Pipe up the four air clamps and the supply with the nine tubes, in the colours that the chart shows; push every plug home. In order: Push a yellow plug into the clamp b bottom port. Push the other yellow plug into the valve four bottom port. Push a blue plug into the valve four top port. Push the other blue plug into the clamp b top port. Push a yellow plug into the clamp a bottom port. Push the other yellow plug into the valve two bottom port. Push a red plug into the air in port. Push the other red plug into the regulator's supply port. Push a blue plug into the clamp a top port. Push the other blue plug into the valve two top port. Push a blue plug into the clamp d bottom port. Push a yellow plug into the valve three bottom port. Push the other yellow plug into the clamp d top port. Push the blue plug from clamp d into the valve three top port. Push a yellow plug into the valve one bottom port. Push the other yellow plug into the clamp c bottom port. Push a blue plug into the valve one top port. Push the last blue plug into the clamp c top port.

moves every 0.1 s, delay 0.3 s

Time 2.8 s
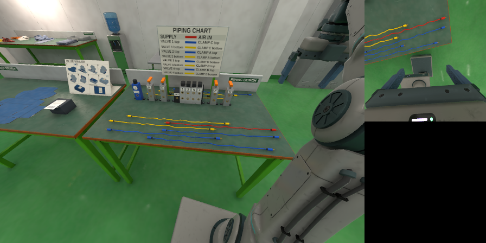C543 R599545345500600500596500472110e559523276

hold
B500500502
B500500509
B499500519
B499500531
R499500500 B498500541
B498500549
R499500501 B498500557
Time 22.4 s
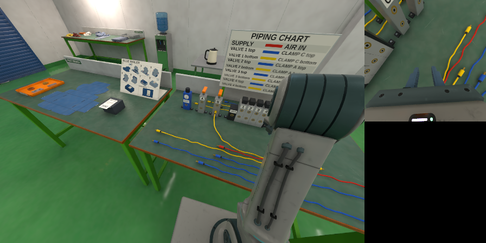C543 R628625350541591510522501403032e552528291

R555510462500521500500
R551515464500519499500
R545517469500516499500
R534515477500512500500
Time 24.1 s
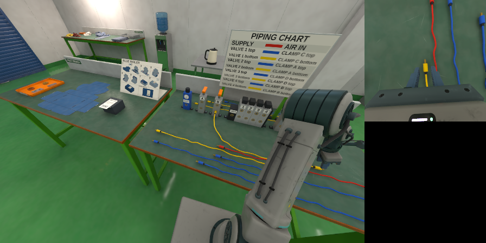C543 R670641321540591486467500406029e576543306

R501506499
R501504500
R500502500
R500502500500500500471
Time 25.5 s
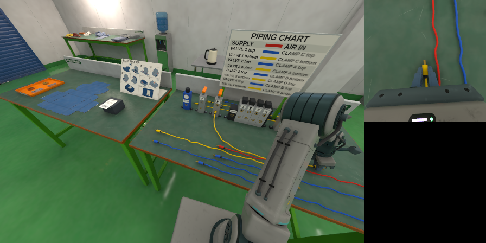C543 R670644321541591487470500405013e576543306

R468471530500471500500
R462485537500466500500
R458492541500464501500
R457495541500463501500
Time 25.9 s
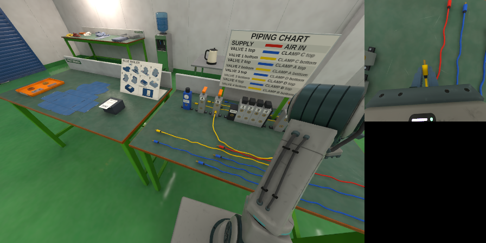C543 R662628330543590500500500400013e568533295

R457495542500463500500
R457496542500463500500
R458497543500464501500
R462501547500466501500
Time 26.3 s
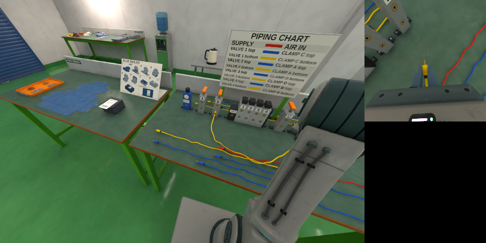C543 R645626346537591520549500413013e565528286

R466506551501470501500
R472513554501475500500
R479518552500480500500
R490521543500487500500
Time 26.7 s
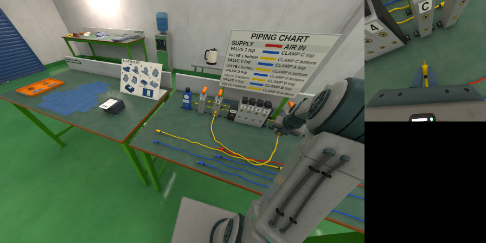C543 R629626365524591535583500444013e568529286

R498521533500493500500
R503517521
R505512512
R504506505501500500500
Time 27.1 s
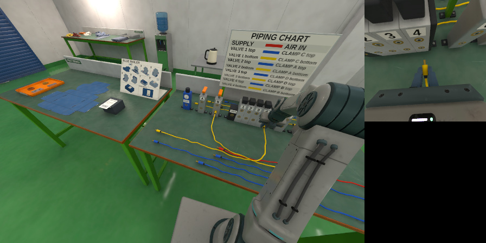C543 R624633383516591538593500462013e574536296

R502502501
hold
R499500500
hold
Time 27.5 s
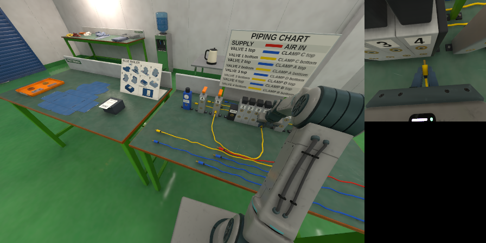C543 R625637386516591539593500463013e576539299

hold
R500499501
R500499503
R501498505
R501498505
R502499505
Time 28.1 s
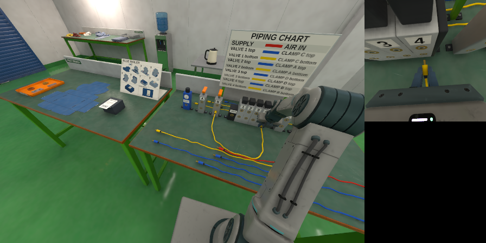C543 R625637386516591539593500463013e576539300

R502500505
R502502506
R502502505
R502501505
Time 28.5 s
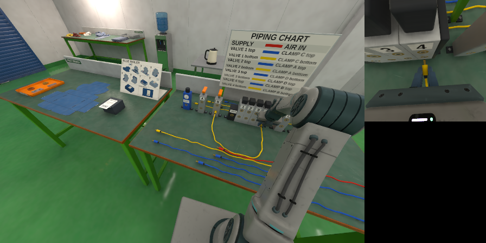C543 R626636388516591539593500463013e576540301

R503500506
R502500507
R502500507
R502500507
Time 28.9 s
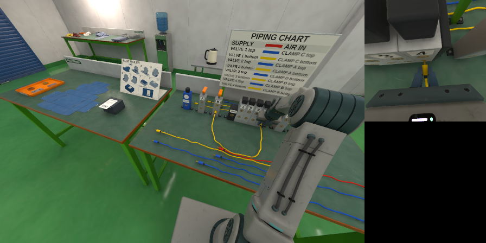C543 R627637390516591539593500463013e577541303

R503500508
R503500510
R504500511
R504500512
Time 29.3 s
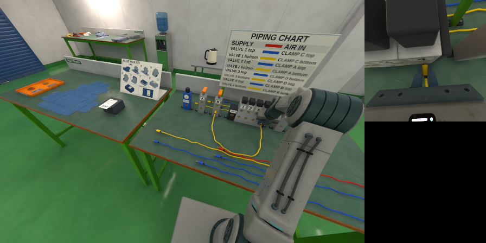C543 R627636392515591538593500463013e577542304

R504500512
R505500514
R501501502501500499500
R501501502502500499500
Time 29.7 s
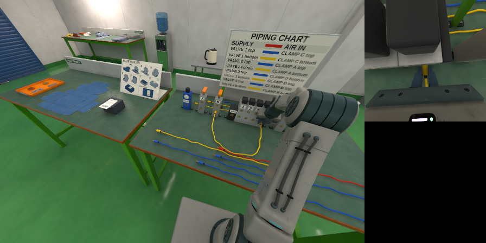C543 R628636394515592537593500463013e578544306

hold
hold
hold
hold
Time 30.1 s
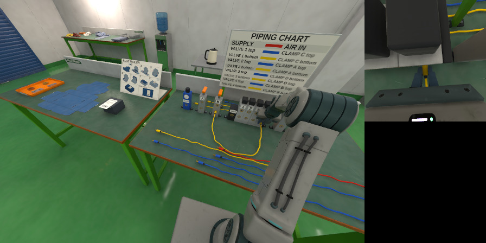C543 R628636393515592537593500463013e578543305

R500500501502500499519
R499499499
R497493496
R496486491
R497475480501502500500
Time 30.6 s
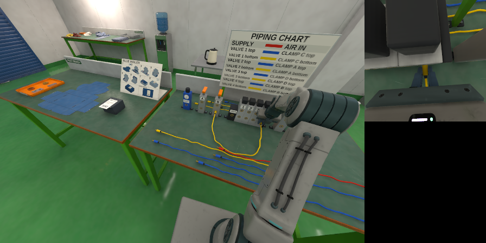C543 R628636393516591538593500463013e577543304

R501472469500504500500
R510473456500508500500
R518479447500511500500
R528487443500515500500
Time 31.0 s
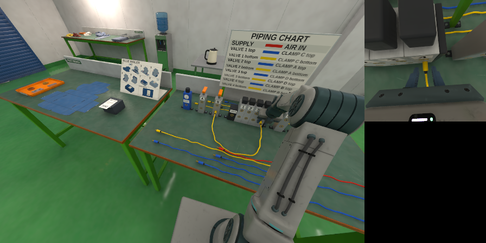C543 R627630388516591539592500462032e574536297

R534492443499518500500
R540498446499520501500
R545501447500522501500
R548503448500523500500
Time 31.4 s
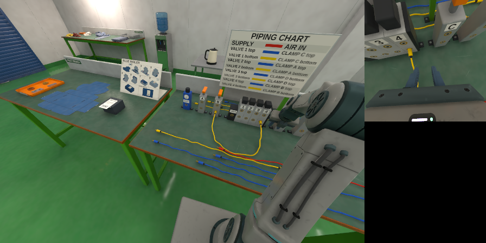C543 R635622367523590536585500447032e570529285

R547503448499524500500
R547504449499524500500
R548503448500524500500
R548503448500524499500
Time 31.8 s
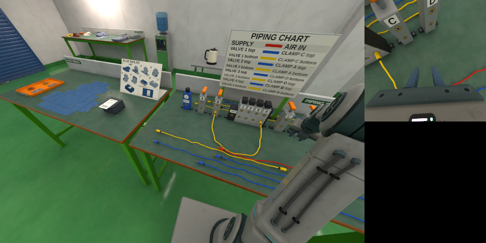C543 R652623346532591528565500424032e572529282

R547503449499524499500
R547504449499523500500
R547504448500523500500
R548503447500524500500
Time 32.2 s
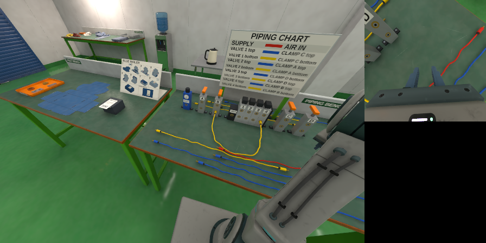C543 R671624325539591516536500407032e578531283

R547504449500524499500
R545507451500523499500
R543511452500521500500
R540514456500520500500
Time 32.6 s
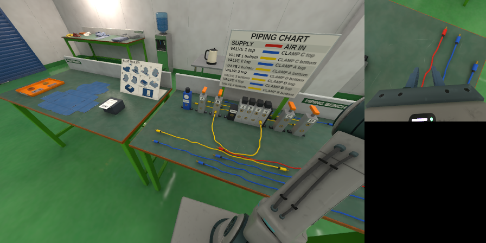C543 R690625304542591502504500400032e589538285

R536517461500518500500
R527515470499514499500
R519510479499509499500
R509504490500504499500
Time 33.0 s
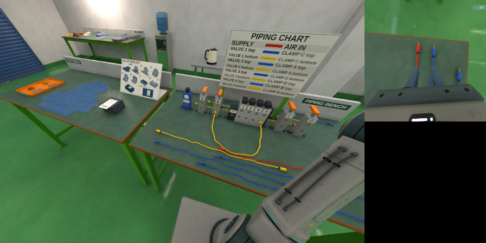C543 R706630286540591490475500403032e602548286

R503501496
hold
R500500500500500500500
hold
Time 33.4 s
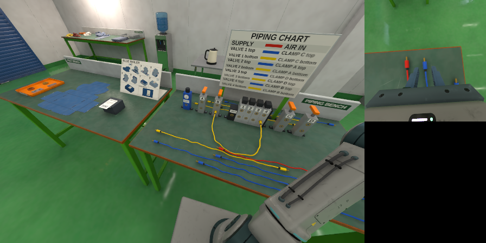C543 R713633278539591485464500407032e607552286

R501506501500500500497
R504516501500499500497
R506525501500498500500
R506529500
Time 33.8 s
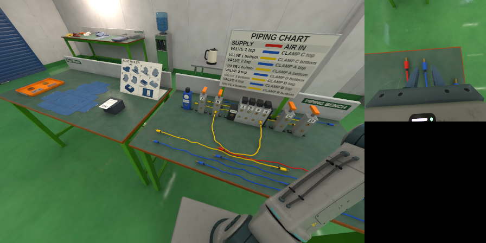C543 R713633278540591485464500407032e607553286

R504524500500499500500
R502517499
R502509499
R501506500
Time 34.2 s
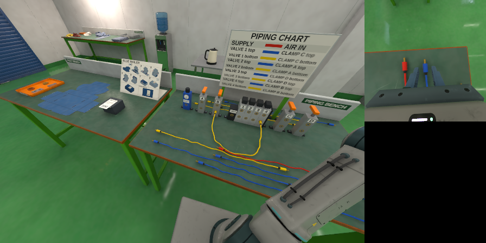C543 R715643279540591486466500406032e611558287

R501504500
hold
hold
R500502500500500500471
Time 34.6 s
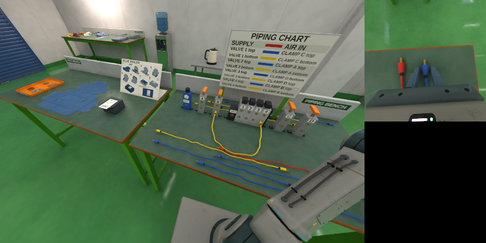C543 R716647278540591486466500406029e612559287

hold
hold
hold
hold
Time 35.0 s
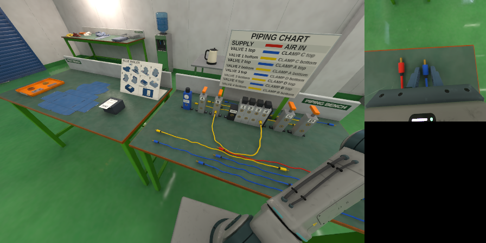C543 R716647278540591486466500406014e612559287

hold
R498493502500499500500
R495482505500497500500
R491463510500494500500
R485453515500491500500
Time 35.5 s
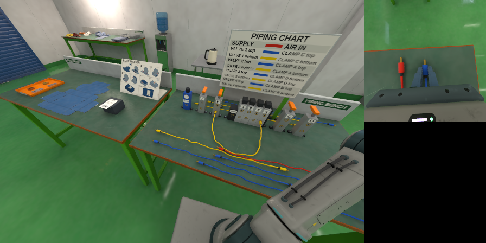C543 R716646278540591486466500406013e612559287

R475456524500487500500
R465467533500483501500
R457478542500479501500
R452485547500477500500
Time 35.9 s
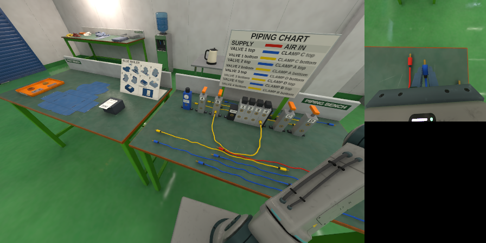C543 R710631284542590491478500402013e603548285

R448489549500477500500
R448490549500477500500
R449490548500477501500
R449490548500476501500
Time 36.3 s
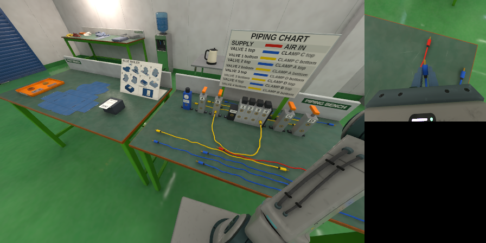C543 R692624302543590503508500400013e588536283

R448489549500476501500
R448489549500477500500
R449490549500477500500
R449490549500476501500
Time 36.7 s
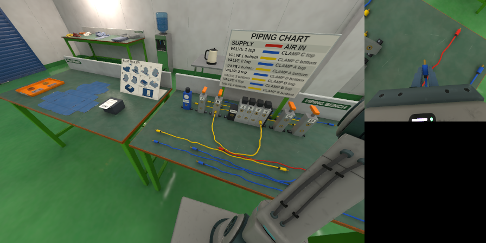C543 R671620321539591517540500408013e576529279

R449490548500476501500
R449489548500477501500
R449491549500477500500
R452493551501478500500
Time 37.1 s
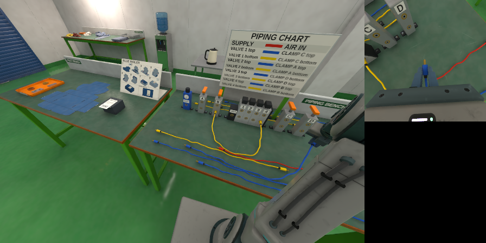C543 R651616341532591528567500426013e569526277

R458498552501480500500
R465503554500484501500
R473510553500487501500
R481514550500490500500
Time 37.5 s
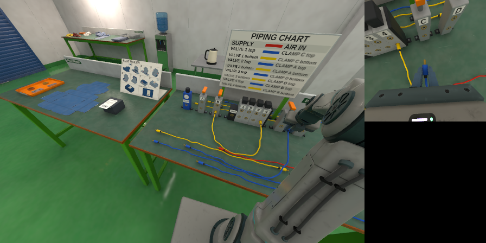C543 R632613361522590536586500449013e566526279

R491517540501494500500
R500519530501497500500
R505516519
R505511511
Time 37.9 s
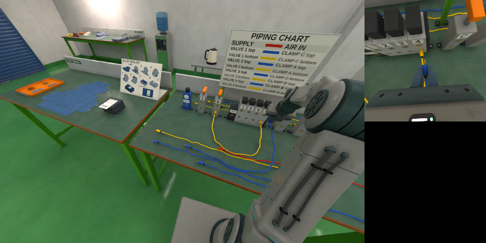C543 R624618381516591539593500462013e570531290

R502505505
hold
hold
hold
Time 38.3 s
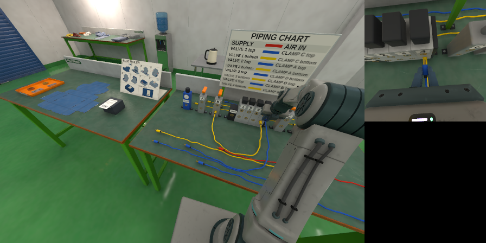C543 R625623386515591539593500463013e573535296

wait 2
R501499502
R502498504
R502497505
R502499505
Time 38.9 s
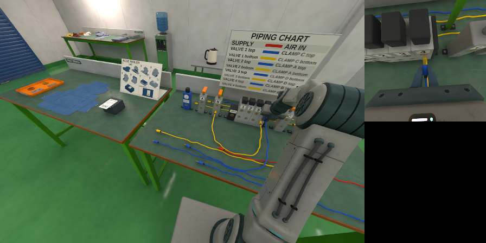C543 R625623387516591540593500463013e573535296

R502501505
R502503506
R502502506
R502500506
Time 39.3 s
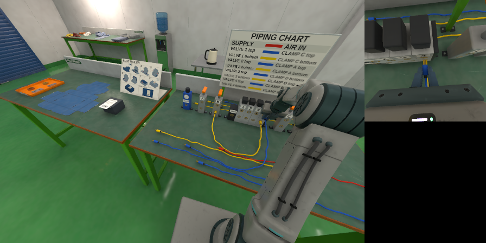C543 R626622389516591539593500463013e573536297

R503499506
R503500507
R503500507
R503500507
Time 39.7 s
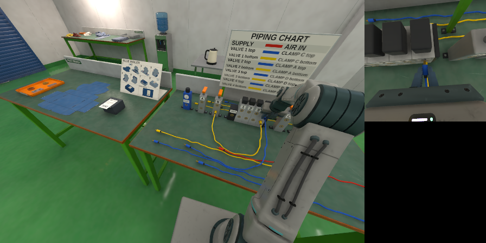C543 R627623391515591539593500463013e574538299

R504500509
R505500510
R505500511
R505500510
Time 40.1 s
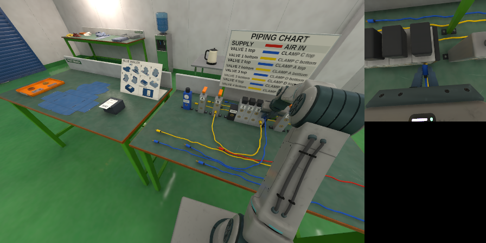C543 R628623392515591538593500463013e575539301

R506500512
R501501502500500500500
R501501502501500499500
hold
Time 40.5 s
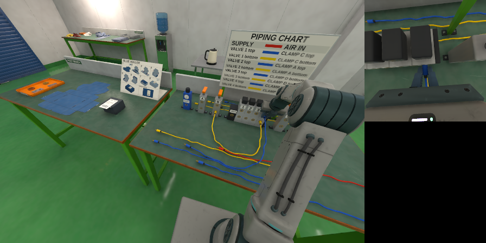C543 R628623394514592537593500464013e576540303

hold
hold
hold
R501500501502501499519
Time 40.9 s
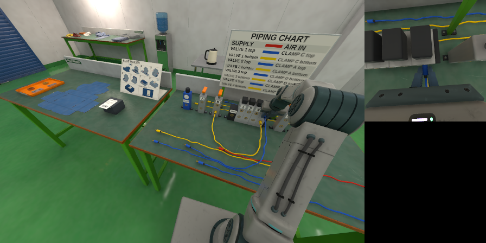C543 R628623393515591538593500464013e575539301

R500499499
R498494495
R496485491500500500500
R489476485500498500500
R479472479500496500500
